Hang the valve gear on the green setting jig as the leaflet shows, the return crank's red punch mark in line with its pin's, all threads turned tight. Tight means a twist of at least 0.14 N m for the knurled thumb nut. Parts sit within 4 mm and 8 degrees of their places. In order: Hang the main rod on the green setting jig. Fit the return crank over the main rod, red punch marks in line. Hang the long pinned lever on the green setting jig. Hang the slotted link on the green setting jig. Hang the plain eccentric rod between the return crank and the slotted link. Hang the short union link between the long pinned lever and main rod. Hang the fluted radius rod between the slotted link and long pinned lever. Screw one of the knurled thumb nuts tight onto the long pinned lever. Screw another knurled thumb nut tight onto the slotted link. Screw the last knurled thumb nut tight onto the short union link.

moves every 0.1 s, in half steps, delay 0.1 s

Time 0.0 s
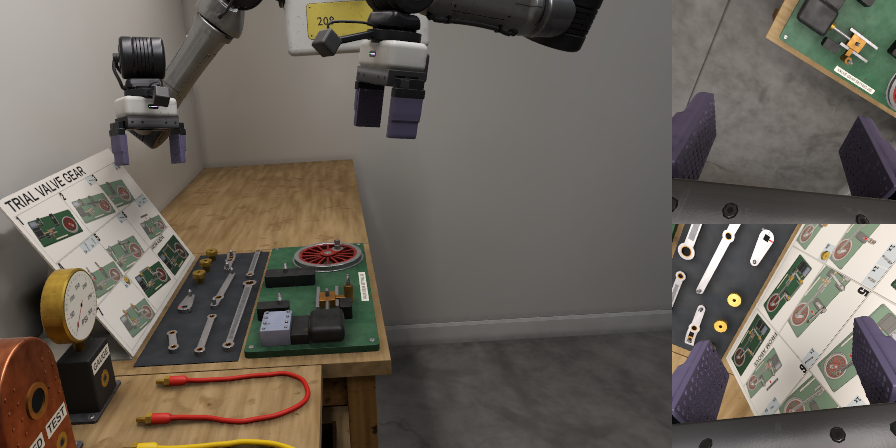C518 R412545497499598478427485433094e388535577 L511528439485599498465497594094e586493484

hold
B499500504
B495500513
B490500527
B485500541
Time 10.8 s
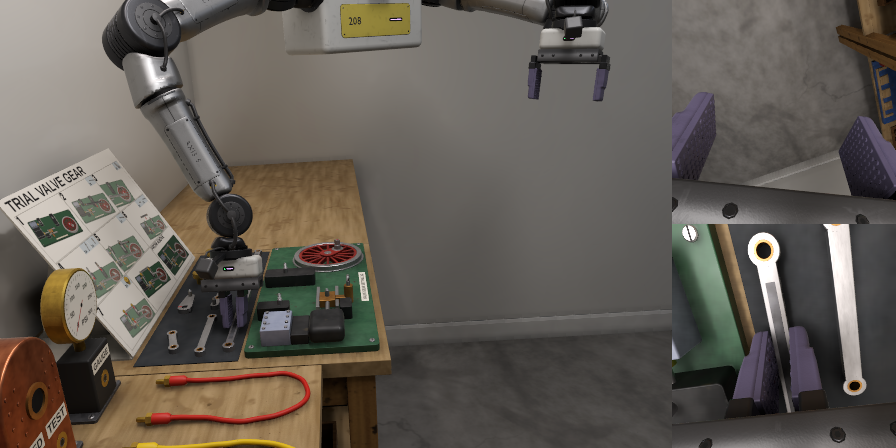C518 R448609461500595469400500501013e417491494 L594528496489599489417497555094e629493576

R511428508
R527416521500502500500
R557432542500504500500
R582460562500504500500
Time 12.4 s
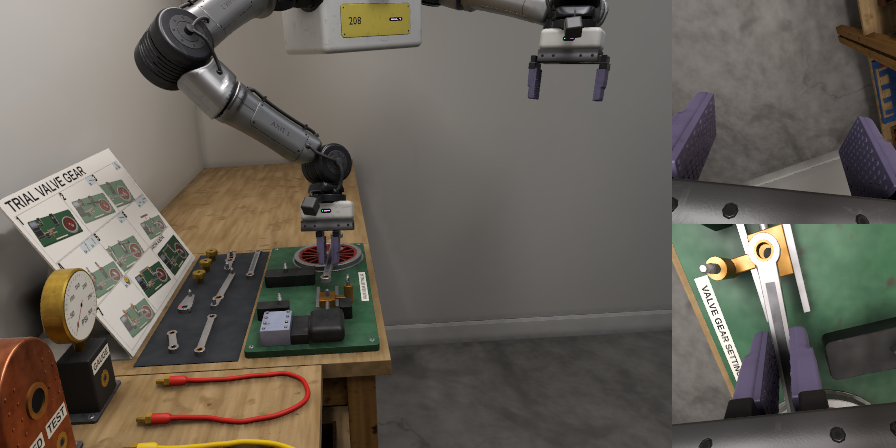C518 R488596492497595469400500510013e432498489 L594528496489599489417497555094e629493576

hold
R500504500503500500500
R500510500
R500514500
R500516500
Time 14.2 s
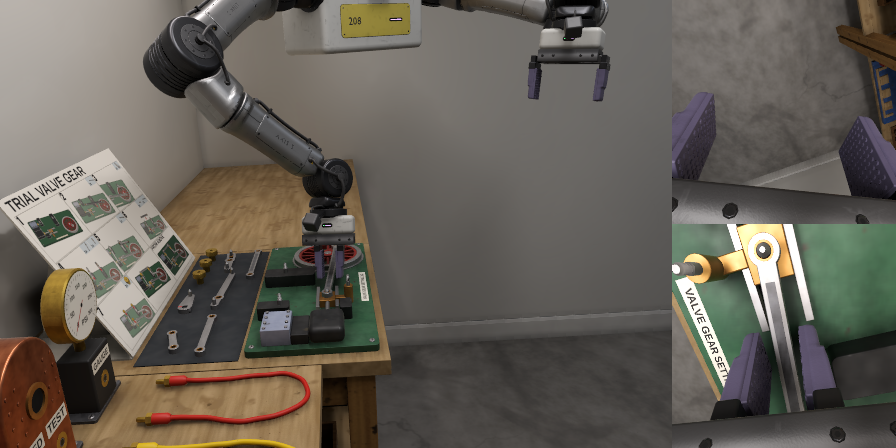C518 R488603492497595470400500509025e435501489 L594528496489599489417497555094e629493576

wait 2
R493482499
R479466499503500500504
R436470493508498500500
R398490489516496498508
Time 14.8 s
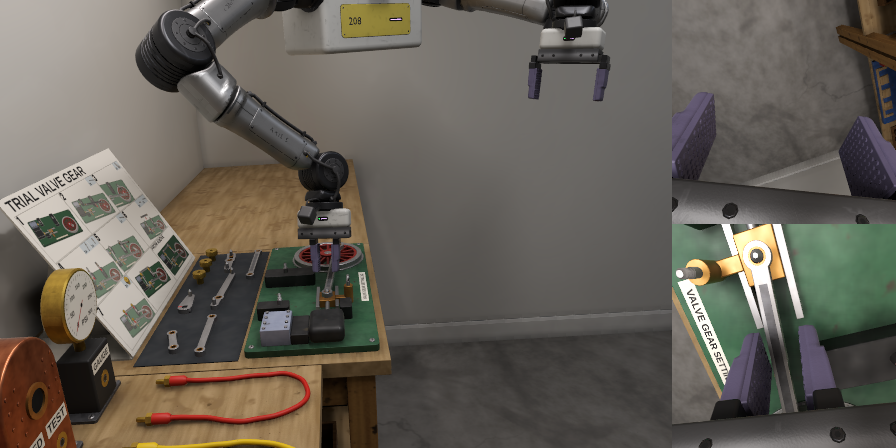C518 R483598492497596472400500509028e429496489 L594528496489599489417497555094e629493576

R370500487518494498500
R367500487518494498504
R367500487518494498500
R367500487518496498504
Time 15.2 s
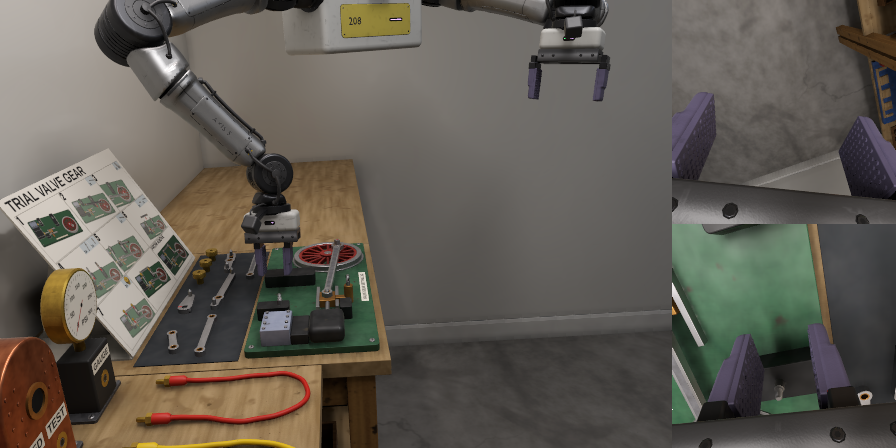C518 R456598489499599485400500505037e411485497 L594528496489599489417497555094e629493576

R367500487517496500500e438460546
R368502488517494500500e447470546
R380504488516494498500e465476530
R401508489513496498500e479488521
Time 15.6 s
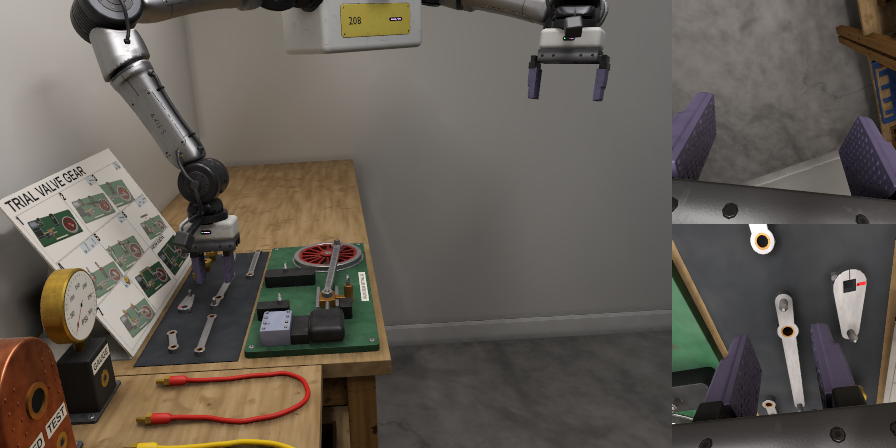C518 R429599486500600497400500502041e400479505 L594528496489599489417497555094e629493576

R443518492e497502503
R470526502504498501503e508514494
R497522497
hold
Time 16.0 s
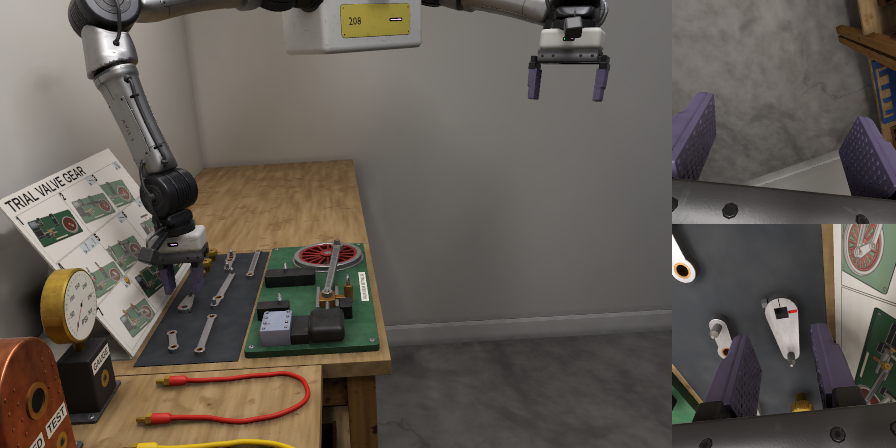C518 R421603485500600500400500500041e401480505 L594528496489599489417497555094e629493576

R500504500
hold
hold
hold
R501516501
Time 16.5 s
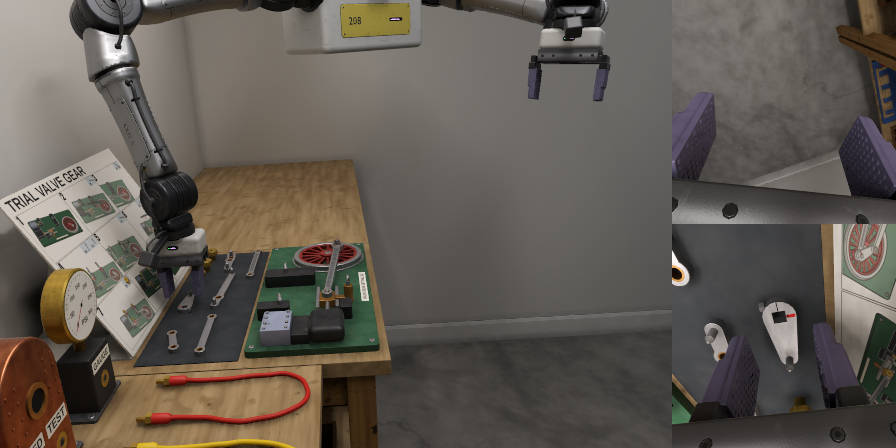C518 R421603485500600500400500500044e401481505 L594528496489599489417497555094e629493576

R501530501
R501536501
R501528499
R500516500
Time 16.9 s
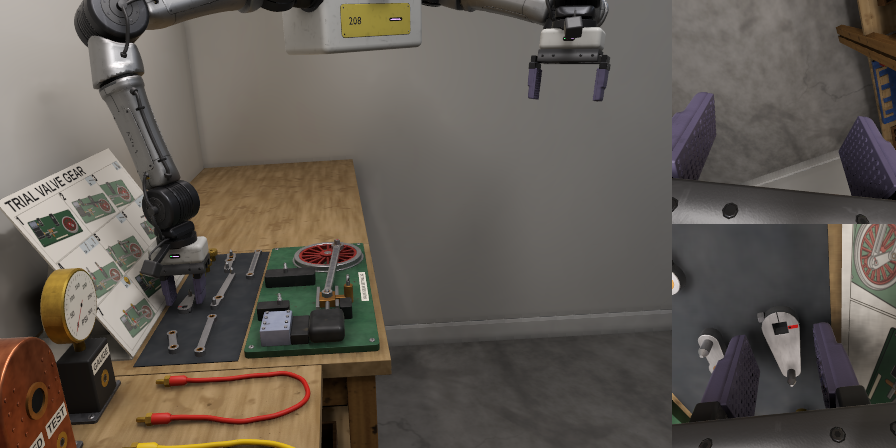C518 R422609485500600500400500500044e405485503 L594528496489599489417497555094e629493576

R500506500
hold
R500500500500500500460
R500500500500500500460
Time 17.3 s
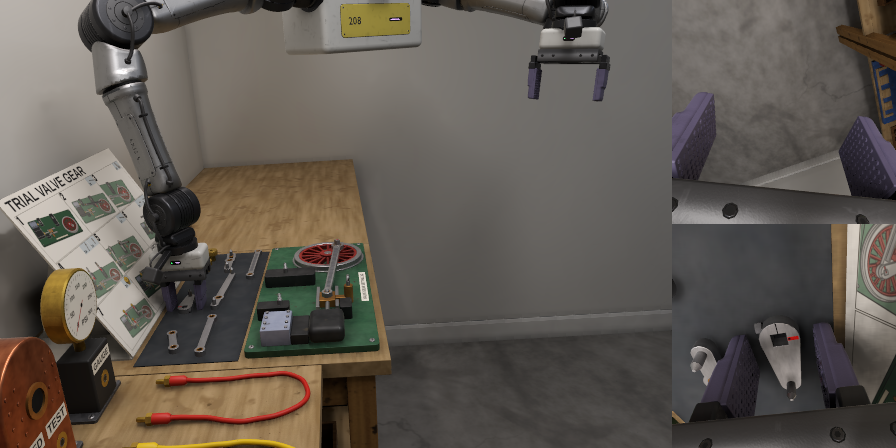C518 R422610485500600500400500500044e405486502 L594528496489599489417497555094e629493576

R500500500500500500460
hold
R500500500500500500463
hold
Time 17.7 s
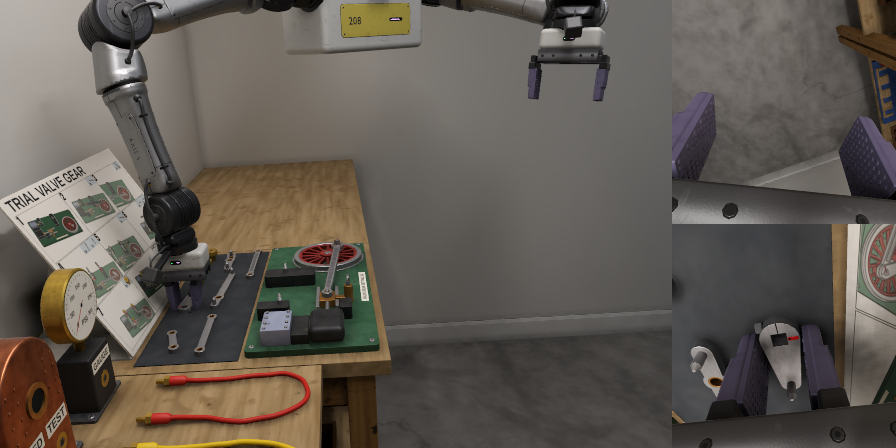C518 R422610485500600500400500500026e405486502 L594528496489599489417497555094e629493576

hold
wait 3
R501476501500498500500
R504452501500496500500
R514434508500486500500
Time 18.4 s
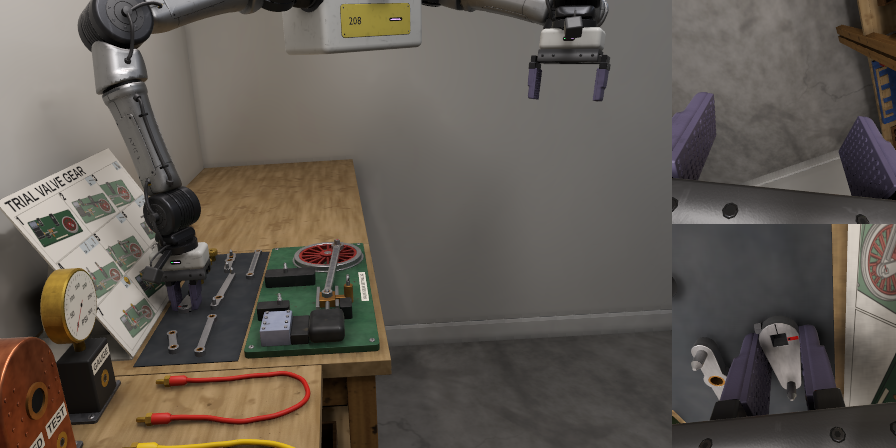C518 R422607486500600500400500499025e402482504 L594528496489599489417497555094e629493576

R530436518500472500500
R543456528500462500500
R551478536500452500500
R570494549501436499500
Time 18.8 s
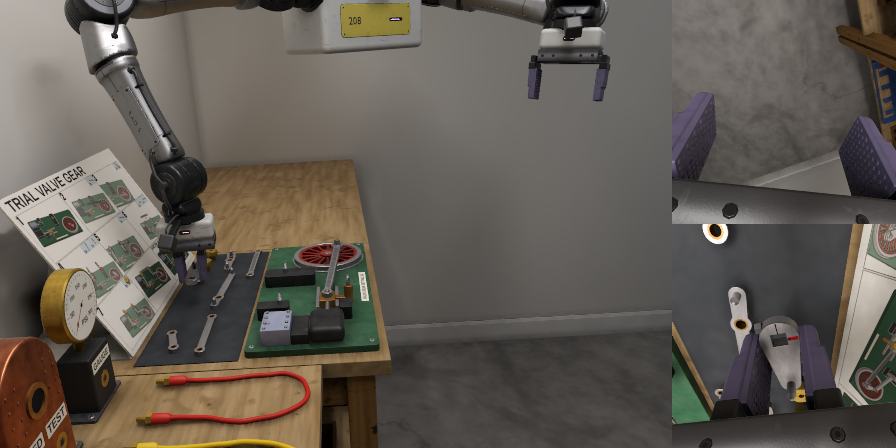C518 R428597490499600500402499479025e398477507 L594528496489599489417497555094e629493576

R587500560501420499500
R598500569500410500500
R602500570500406500500
R604500571500406500500e551538460
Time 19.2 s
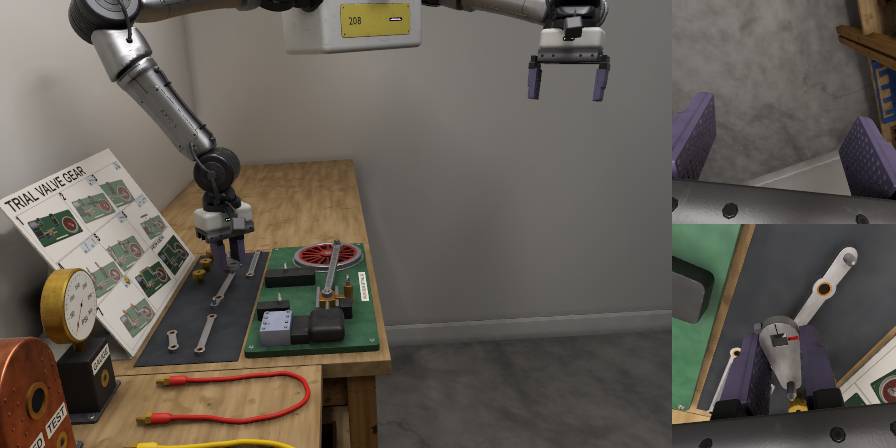C518 R446596502499600500430499429025e403482503 L594528496489599489417497555094e629493576

R604500571501406499500
R602500570500406500500
R601500571501406501500
R598500569501408501500
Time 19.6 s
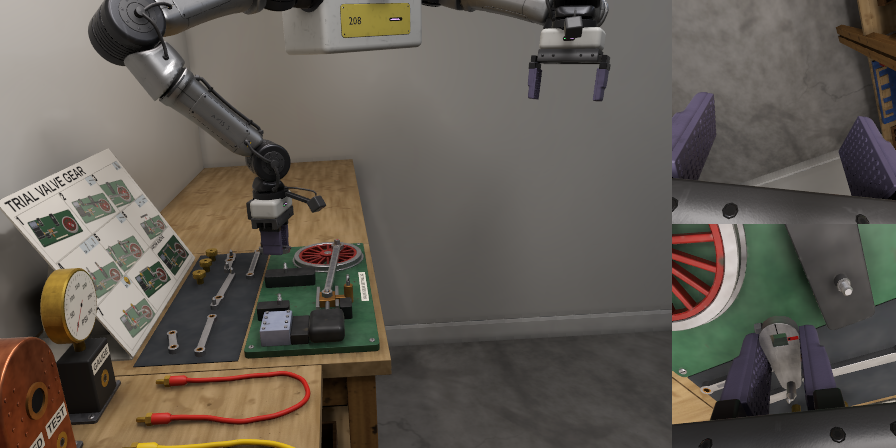C518 R467596517499600499490499400025e418492494 L594528496489599489417497555094e629493576

R592498563500416500500
R577500553500430500500
R563500542500444500500
R538504527500462500500
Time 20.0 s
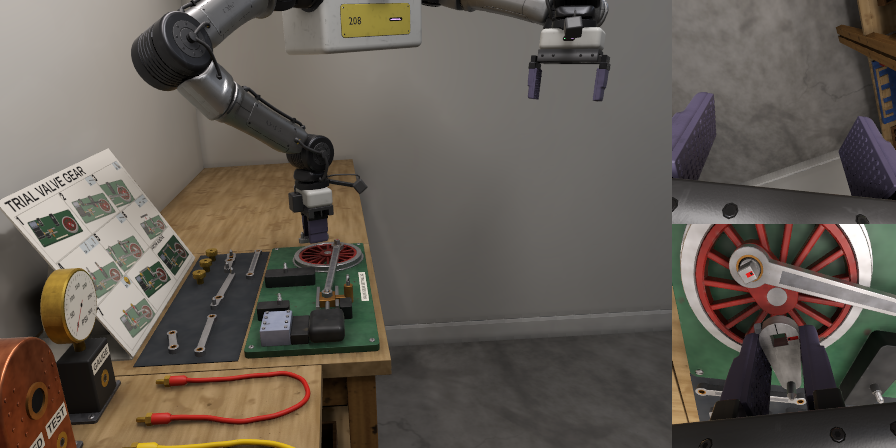C518 R484596529499600499545500411025e437501488 L594528496489599489417497555094e629493576

R523506517501478499500
R510508507500490500500
R504506501
hold
